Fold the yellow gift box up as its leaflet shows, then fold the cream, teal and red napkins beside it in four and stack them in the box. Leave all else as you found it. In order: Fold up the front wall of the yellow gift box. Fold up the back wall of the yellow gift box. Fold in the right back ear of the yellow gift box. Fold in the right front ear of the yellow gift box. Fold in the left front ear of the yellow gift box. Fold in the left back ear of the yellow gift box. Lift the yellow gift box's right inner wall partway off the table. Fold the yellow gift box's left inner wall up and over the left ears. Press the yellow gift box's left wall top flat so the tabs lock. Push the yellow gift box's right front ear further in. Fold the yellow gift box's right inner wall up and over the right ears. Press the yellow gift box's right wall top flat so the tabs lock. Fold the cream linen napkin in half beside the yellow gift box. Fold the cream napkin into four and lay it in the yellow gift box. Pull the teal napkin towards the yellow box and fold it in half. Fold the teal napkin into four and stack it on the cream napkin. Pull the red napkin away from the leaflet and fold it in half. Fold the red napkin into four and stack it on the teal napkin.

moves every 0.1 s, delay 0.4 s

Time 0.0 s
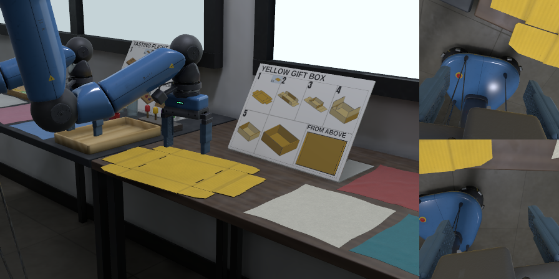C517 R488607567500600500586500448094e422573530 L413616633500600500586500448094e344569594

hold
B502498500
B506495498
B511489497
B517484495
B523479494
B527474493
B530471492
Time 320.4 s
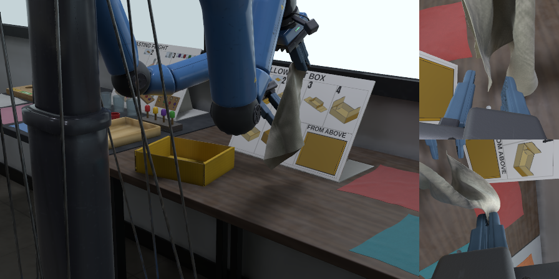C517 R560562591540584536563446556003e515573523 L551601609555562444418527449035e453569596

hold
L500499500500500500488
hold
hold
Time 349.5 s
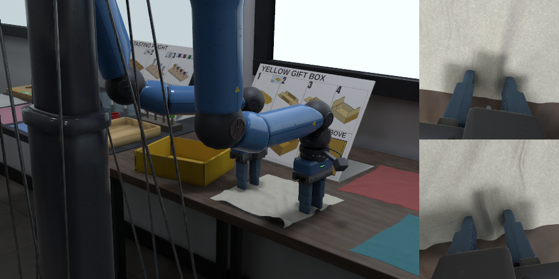C517 R564643560500600500573500568036e507574505 L529643599500600500426500433037e451571584

L500503500500500500500
hold
hold
R500504499500500501493 L500503500500500500494
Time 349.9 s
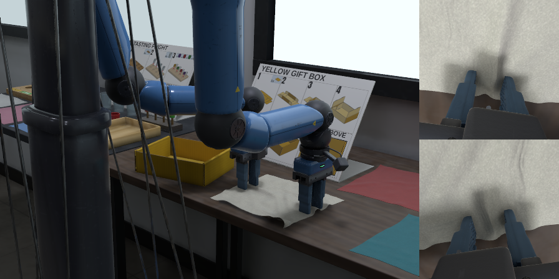C517 R564643561500600500573500568034e507574506 L528643598501600500426500433033e451572584

hold
R500504499500500500500
hold
R500504500500500500496 L500503501500500500495
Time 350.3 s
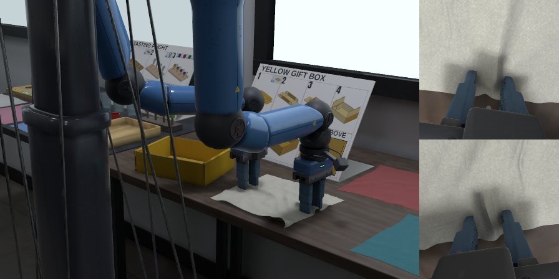C517 R564643560501600500573500568034e507574506 L529643598501600500426500433033e451572584

hold
hold
hold
R500504500500500501492 L500503500499500500494
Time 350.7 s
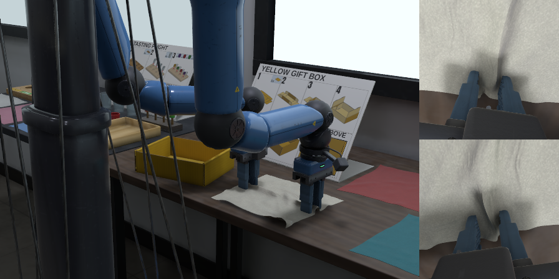C517 R564643560501600500573499568027e507574505 L529643598501600500426500433027e451572584

hold
hold
hold
R500504499500500500495 L499503500500500500494
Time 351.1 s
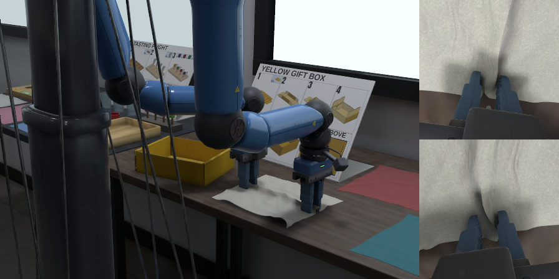C517 R564643560501600500573500568017e507574505 L529643598501600500426500433017e451571584

hold
hold
hold
R500504500500500501495 L499503501500500500495
hold
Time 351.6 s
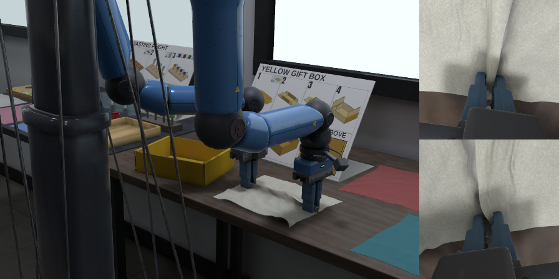C517 R564643560500600500573500568012e507574505 L529643598501600500426500433011e451572584

hold
R500504499500500500500
L500503500500500500495
hold
hold
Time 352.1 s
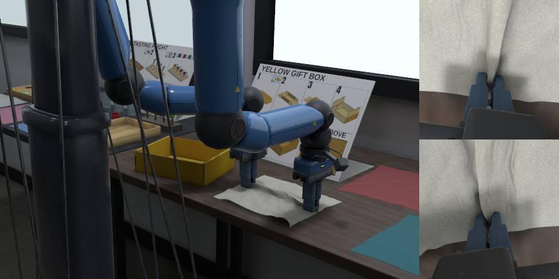C517 R564643560500600500573500568008e507574506 L529643598501600500426501433009e451572584

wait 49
R500501500 L500500501
R500498500 L500497501
R500494499 L500492500
R500488499500500500495 L500487500
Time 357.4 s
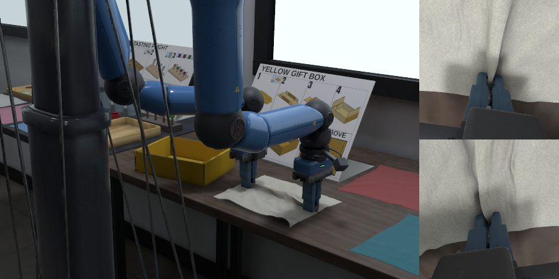C517 R564643560500600500573500568008e507574505 L529643598501600500426501433008e450572584

R499484500 L499484500
R499483500 L499484500
R500490500 L499490500
L500497500
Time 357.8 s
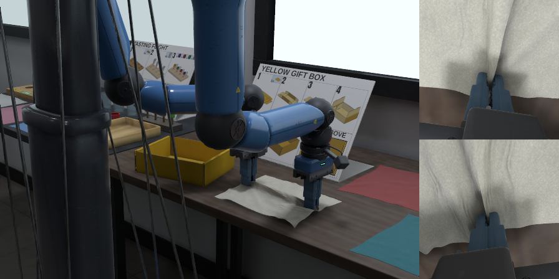C517 R564641560500600500573500568003e506575505 L529641599501600500426501433008e450572584

hold
R500500500
hold
hold
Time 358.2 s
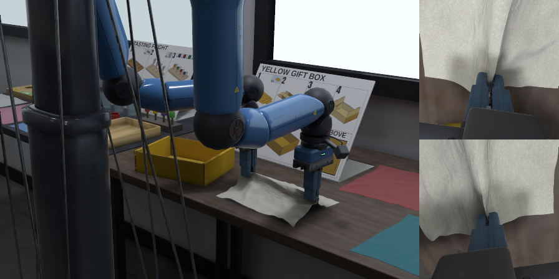C517 R564636560500600500573500568002e506574505 L528635599501600500426501433008e449572583

hold
hold
hold
R500500499
hold
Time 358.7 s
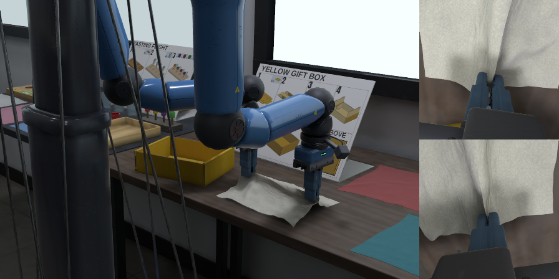C517 R564636560500600500573500568002e506574505 L528635599501600500426501433008e449572583

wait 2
R499487500 L500488500
R500474500 L500475500
R501469500 L500469500
R501468501 L501467501
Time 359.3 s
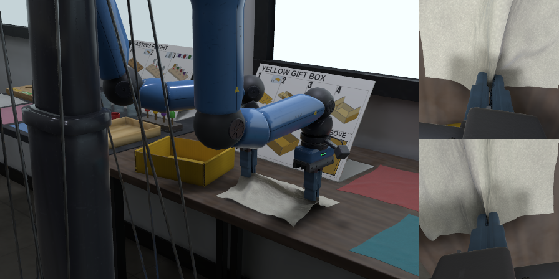C517 R564636560500600500573500568002e506574505 L528635599501600500426501433008e449572583

R502467502501500499500 L502467503501500499500
R503469503502500498500 L503469504502500498500
R505473504502500498500 L505473504502500498500
R506478507502500498500 L505478506502499499500
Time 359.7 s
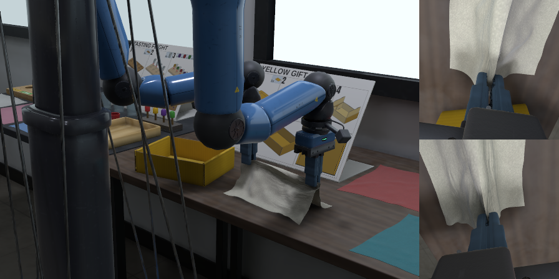C517 R564625560500600500573500568002e506574505 L529625599501600500426501433008e449572583

R507487513501497499500 L503487509501497499500
R509495519500494500500 L501495511500494500500
R510499523500492500500 L500499513500492500500
R510500526500492500500 L500500515500491500500
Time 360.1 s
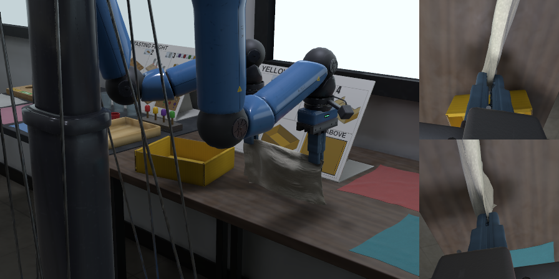C517 R565613562503600503573496568002e508574506 L530613600504600502426504433008e451572584

R510499527500491500500 L500499515500492500500
R510498527501491499500 L500499515500492500500
R510498527501491499500 L500499514500491500500
R509499526500492500500 L501499513501491500500
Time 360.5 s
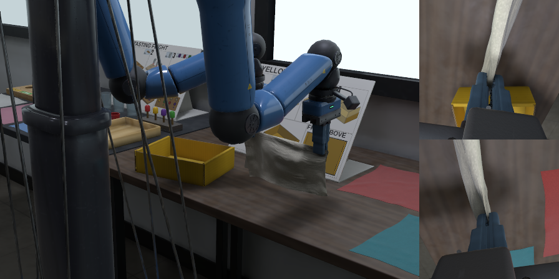C517 R570610571503600504567495574002e513574512 L531609606504600503433505426008e453571585

R508499524500492500500 L501499512501492500500
R507499521500493500500 L501499511500493500500
R504499513501496500500
hold
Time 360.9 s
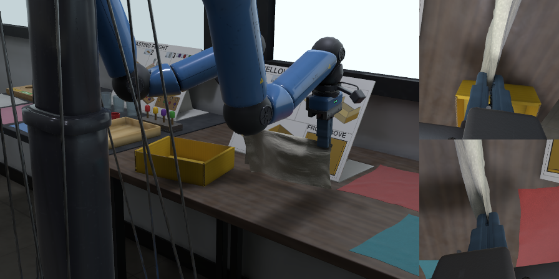C517 R574609583503600504556495583002e521572521 L531609612504600504444505418008e454570587

L499499499
hold
L500500500
hold
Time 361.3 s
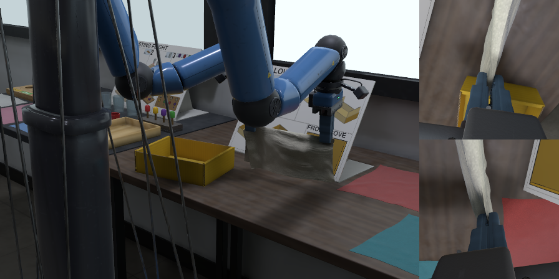C517 R577609590502600505549495587002e525570528 L531609616503600504450505413008e456570589

hold
hold
hold
hold
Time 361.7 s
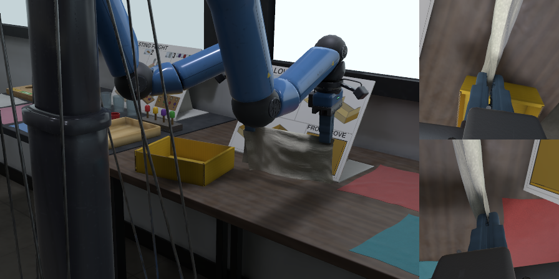C517 R576609590503600505549494587002e525570528 L531609616503600504450506413008e456570589

hold
hold
hold
hold
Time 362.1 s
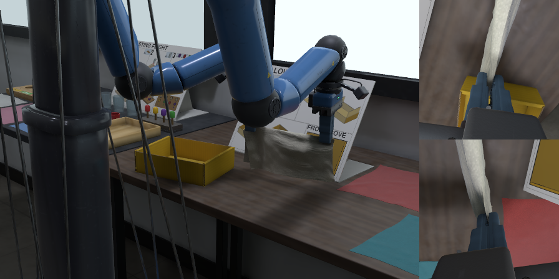C517 R577609590503600505549494587002e525570528 L531609616503600504450505413008e456570589

hold
hold
hold
hold
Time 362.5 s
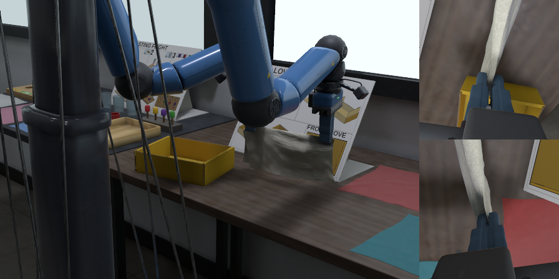C517 R577609590503600505549494587002e525570528 L531609616503600504450506413008e456570589

hold
hold
hold
hold
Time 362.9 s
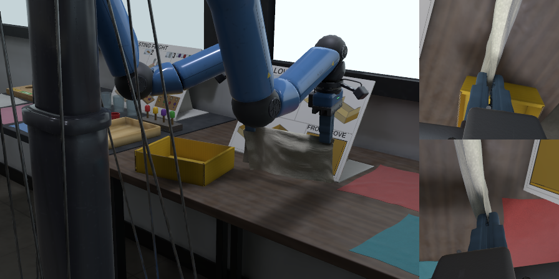C517 R576609590503600505549494587002e525570528 L531609616503600504450506413008e456570589

R499507497 L498507497
R497515494 L497515494
R495518490501500499500 L495518490502500499500
R493517487503500498500 L493517488503500498500
R491518485505500497500 L491518485505500497500
